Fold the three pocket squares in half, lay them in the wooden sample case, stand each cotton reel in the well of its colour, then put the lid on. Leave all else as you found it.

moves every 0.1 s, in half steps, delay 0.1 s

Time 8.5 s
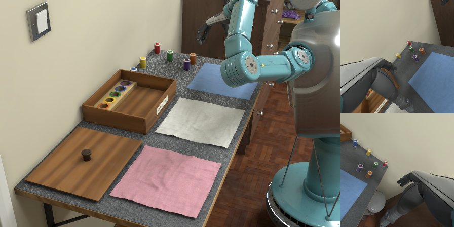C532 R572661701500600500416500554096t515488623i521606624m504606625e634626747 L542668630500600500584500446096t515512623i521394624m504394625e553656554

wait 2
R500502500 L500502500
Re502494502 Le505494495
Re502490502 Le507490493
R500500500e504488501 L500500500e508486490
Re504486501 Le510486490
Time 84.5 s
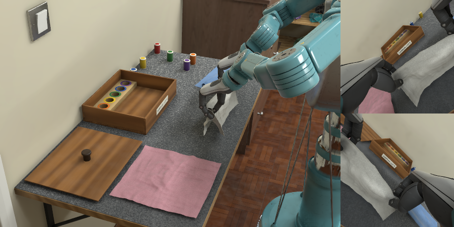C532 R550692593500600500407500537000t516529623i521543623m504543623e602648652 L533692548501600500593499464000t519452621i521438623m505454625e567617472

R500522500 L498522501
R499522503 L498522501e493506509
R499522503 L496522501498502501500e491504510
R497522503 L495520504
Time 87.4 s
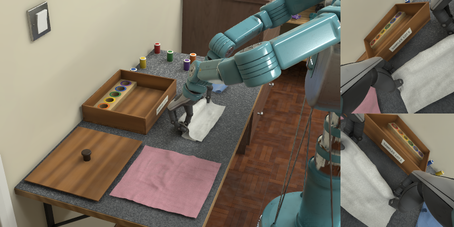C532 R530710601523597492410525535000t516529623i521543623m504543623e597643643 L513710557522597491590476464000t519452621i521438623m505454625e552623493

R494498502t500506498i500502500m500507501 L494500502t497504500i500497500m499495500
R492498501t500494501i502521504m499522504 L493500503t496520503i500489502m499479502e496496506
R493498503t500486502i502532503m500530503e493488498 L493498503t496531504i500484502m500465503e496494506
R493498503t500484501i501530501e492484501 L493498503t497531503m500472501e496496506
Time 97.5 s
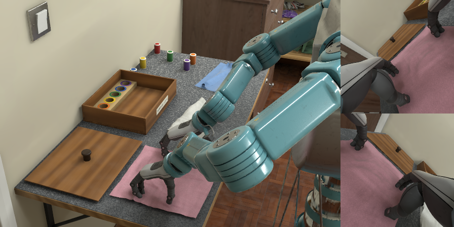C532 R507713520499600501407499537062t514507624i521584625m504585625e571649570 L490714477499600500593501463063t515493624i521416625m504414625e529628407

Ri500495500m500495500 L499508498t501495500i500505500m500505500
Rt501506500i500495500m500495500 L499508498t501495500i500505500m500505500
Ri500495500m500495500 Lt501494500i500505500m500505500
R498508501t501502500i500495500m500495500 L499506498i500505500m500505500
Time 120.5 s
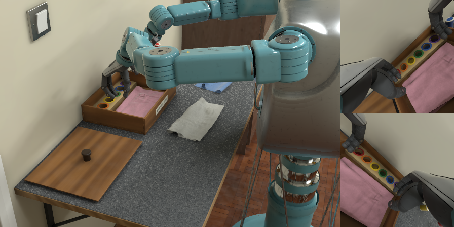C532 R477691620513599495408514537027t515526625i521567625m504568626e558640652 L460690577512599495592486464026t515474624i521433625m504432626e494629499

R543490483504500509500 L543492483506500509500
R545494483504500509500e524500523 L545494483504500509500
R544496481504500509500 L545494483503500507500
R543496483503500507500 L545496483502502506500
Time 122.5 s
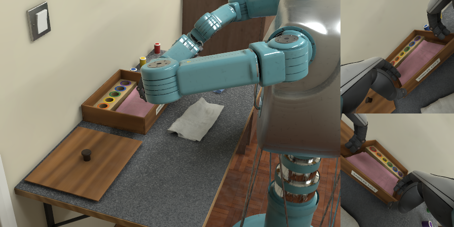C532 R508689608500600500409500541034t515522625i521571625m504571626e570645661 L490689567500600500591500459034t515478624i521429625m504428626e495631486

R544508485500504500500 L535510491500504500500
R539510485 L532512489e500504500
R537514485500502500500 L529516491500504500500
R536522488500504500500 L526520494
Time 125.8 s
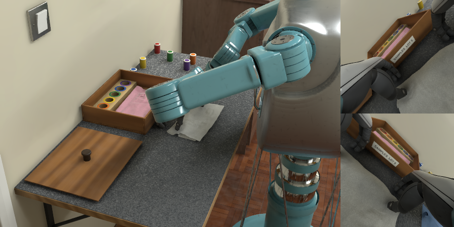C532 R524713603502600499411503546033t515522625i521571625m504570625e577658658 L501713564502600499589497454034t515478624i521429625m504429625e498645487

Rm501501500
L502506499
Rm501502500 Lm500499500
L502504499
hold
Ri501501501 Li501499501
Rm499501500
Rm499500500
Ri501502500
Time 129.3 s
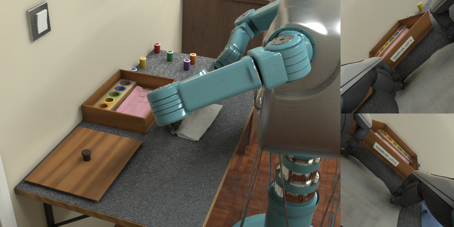C532 R527713602500600501411499546000t514536625i517550625m504551625e577660658 L503713563500600500589501454000t515463625i518450625m505453625e499646486

R500480500 L500478500
R500474500 L500474500
R497472499 L500472500
R498470501 L500470500
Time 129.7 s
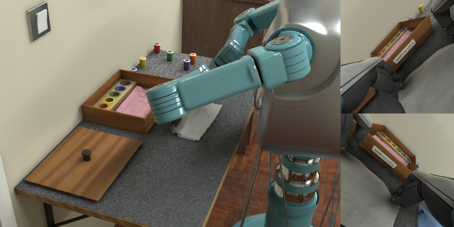C532 R526708602500600500411500546000t514536625i517550625m504551625e577658659 L503708563500600500589500454000t515463625i518450625m505453625e498644485

R497468499 L499468498
R496466500e489480504 L499468498e494476500
R494464500499498498500 L497466499498498501500
R490462502499496498500 L497464499498496501500
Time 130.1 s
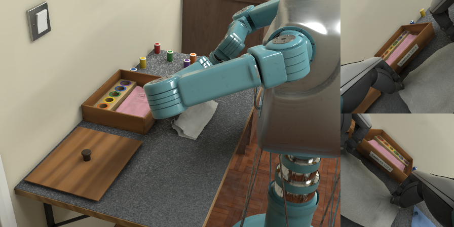C532 R526700602500600500411500545000t514536625i517550625m504551625e574654659 L503701563500600500589500455000t515463625i518450625m505453625e497639485

R491464504500496500500 L498462501499496498500
R489462504500496500500 L497462499500496500500
R488462503500496500500 L497462499500496500500
R486462503500496500500 L496462500500496500500
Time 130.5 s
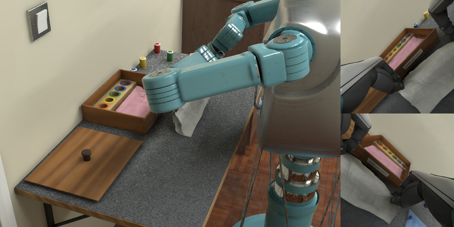C532 R523691603501600500409501542000t514536625i517550625m504551625e572651660 L503692563500600500591500458000t515463625i518450625m505453625e496636485

R486462503500496500500 L496462500500496500500
R486462503500496500500 L496462500500496500500e494474502
R484464504 L494464500
R485466506500498500500 L492464501500498500500
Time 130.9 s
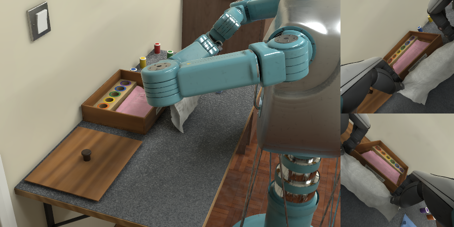C532 R520684603501600500408501540000t514536625i517550625m504551625e570647661 L502685563500600500591500459000t515463625i518450625m505453625e495631485

R483466505500498500500e489474504 L490466502500498500500
R483466505500498500500 L488466503500498500500
R481468505500498500500 L484468504500498500500
R481472507500498500500 L485470506500498500500
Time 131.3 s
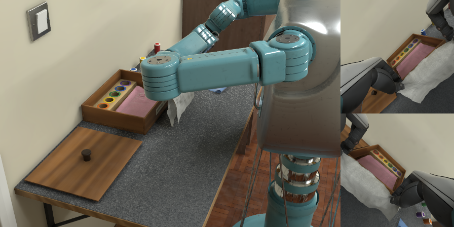C532 R517677605501600500408501539000t514536625i517550625m504551625e568642661 L499677563500600500592500461000t515463625i518450625m505453625e494627485

R481472507500498500500 L485470506500498500500
R483474507500498500500 L485472506500498500500
R483476505 L485476506500498500500
R483478505500498500500 L485478506
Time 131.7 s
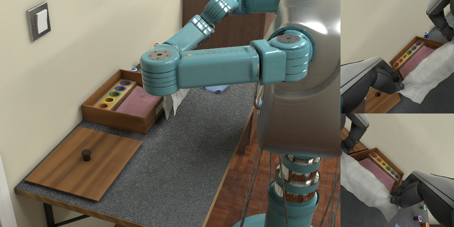C532 R513672606501600500407501538000t514536625i517550625m504551625e567639661 L496672565500600500593500462000t515463625i518450625m505453625e494624486

R485482506 L487480505
R487484505 L489484504
L494490502
L498496501500498500500
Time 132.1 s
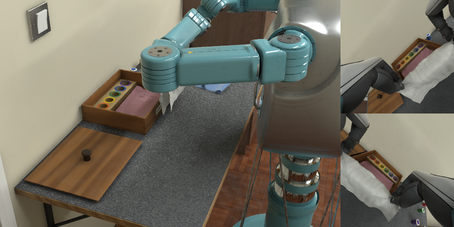C532 R510668607501600500407501537000t514536625i517550625m504551625e566637661 L494668565500600500593500462000t515463625i518450625m505453625e494622486

hold
hold
R500500500
hold
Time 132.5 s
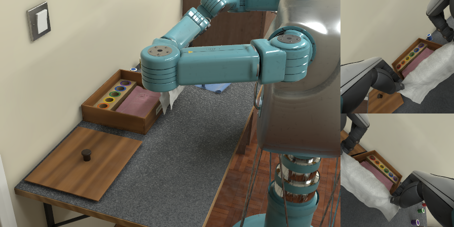C532 R510668607501600500407501537000t514536625i517550625m504551625e566637661 L494668565500600500593500463000t515463625i518450625m505453625e494622486

hold
hold
hold
hold
hold
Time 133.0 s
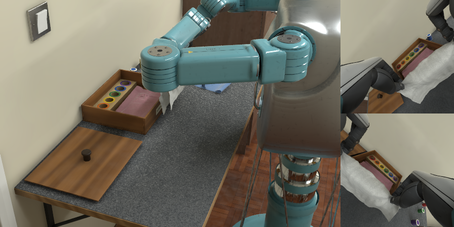C532 R510668607501600500407501537000t514536625i517550625m504551625e566637661 L494668565500600500593500463000t515463625i518450625m505453625e494622486

hold
R493500503 L490496502
R483500507 L481494505
R478500509 L478492509e499488503
R478500509501500502500 L478492509
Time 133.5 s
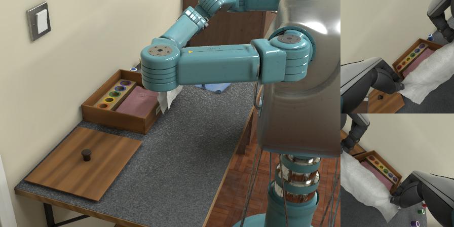C532 R507668608501600500407501537000t514536625i517550625m504551625e565637661 L490667566500600500593500463000t515463625i518450625m505453625e494621486

R477500507 L476492509
R475500508 L473494508
R473502508 L473496508
R474502510 L474496510
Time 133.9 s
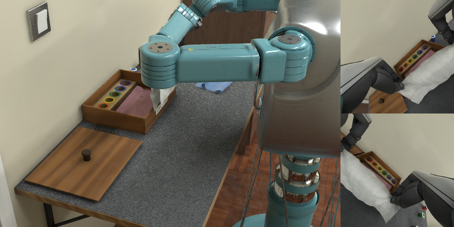C532 R502669610500600500407500537000t514536625i517550625m504551625e564637660 L485666568500600500593499463000t515463625i518450625m505453625e494620487

R476502509e497492499 L476498509
R476502509 L476500509
R477502507 L476502509
R478504509 L476506509
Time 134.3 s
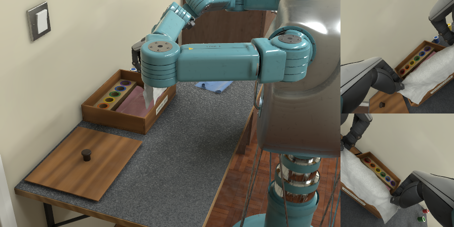C532 R497669611500600500407500537000t514536625i517550625m504551625e564636660 L480666570501600500593499463000t515463625i518450625m505453625e494620488

R478512509 L478518509501500502500
R480520508 L478528509
R481530507 L481536507
R483534507 L487538505
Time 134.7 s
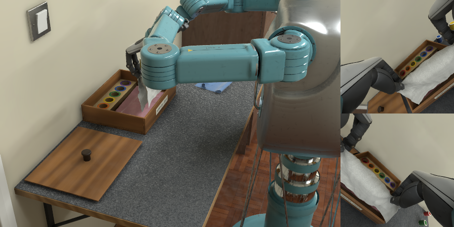C532 R492674613500600500407500537000t514536625i517550625m504551625e563637659 L475672572500600500593500463000t515463625i518450625m505453625e494623489

R489538504 L498540501
R496536501 L507538497e501514497
R504536499 L513538495
R509536496 L513536495
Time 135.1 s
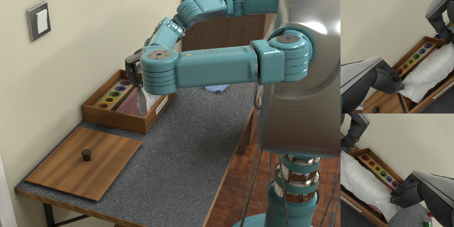C532 R491682614500600500407500537000t514536625i517550625m504551625e564641658 L476680572500600500593500463000t515463625i518450625m505453625e494627489

R513536495 L506534498499500498500
R513534495 L494528502499500496500
R502530499 L481526507498500494500
R491526504499500496500e499502498 L472522511497500493500
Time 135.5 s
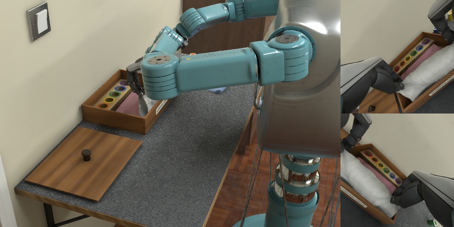C532 R493689613500600500407500537000t514536625i517550625m504551625e566645658 L474686573503600499593497463000t515463625i518450625m505453625e494630490

R480522508498500494500 L468522512497500493500
R472520511497500493500 L468522512497500493500
R472520511496500491500 L472522511497500493500
R476518509495500493500 L474522510497500493500
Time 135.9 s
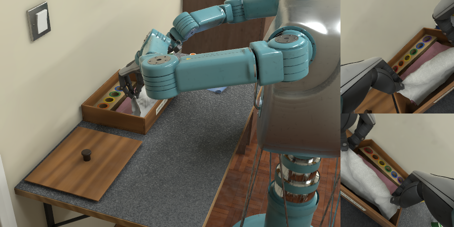C532 R488693615506600498407506537000t514536625i517550625m504551625e563645656 L469690575508600497593491463000t515463625i518450625m505453625e495632494

R480518508495500493500 L476522509497500493500
R480518508497500493500 L478520509498500494500
R480518508497500493500 L478520509498500494500
R481518507497500493500 L480522508498500494500
